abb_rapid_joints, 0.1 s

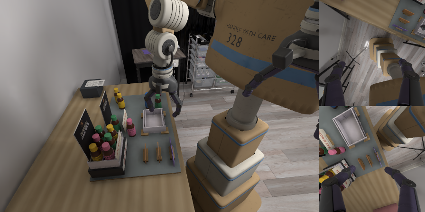R joints 112 0 -117 95 -62 20 55, 364 -75 222, -1 -1 -100, -64 77 0, 71, tips 0 -48 146, 0 39 147. L joints 137 31 -96 138 -70 39 -69, 243 194 374, 0 0 -100, 0 -100 0, 126, tips 0 75 146, 0 -74 147. Torso joints 645. Base. Camera 564 301 591, -34 -70 -63, -88 47 -4
T_ROB_R: MoveAbsJ [112.0,-0.1,-116.9,95.2,-61.6,19.9,55.3], vmax, fine, tool0;
T_ROB_R: g_MoveTo 70.7;
T_ROB_R: Set_thumb [0.0,-48.2,145.9];
T_ROB_R: Set_index [0.0,39.1,146.6];
T_ROB_L: MoveAbsJ [136.6,31.2,-96.2,137.7,-70.3,39.5,-68.6], vmax, fine, tool0;
T_ROB_L: g_MoveTo 126.1;
T_ROB_L: Set_thumb [0.0,74.6,146.0];
T_ROB_L: Set_index [0.0,-74.0,146.6];
Set_torso [644.9];
Set_base [0.0,0.0,0.0];

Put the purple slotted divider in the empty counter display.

T_ROB_R: MoveAbsJ [105.9,-5.9,-121.3,90.2,-57.2,15.5,44.1], vmax, fine, tool0;
T_ROB_R: g_MoveTo 53.0;
T_ROB_R: Set_thumb [0.0,-40.3,145.9];
T_ROB_R: Set_index [0.0,27.0,146.6];
T_ROB_L: MoveAbsJ [136.6,31.0,-96.2,137.5,-70.4,39.6,-68.6], vmax, fine, tool0;
Set_base [0.0,0.1,0.0];
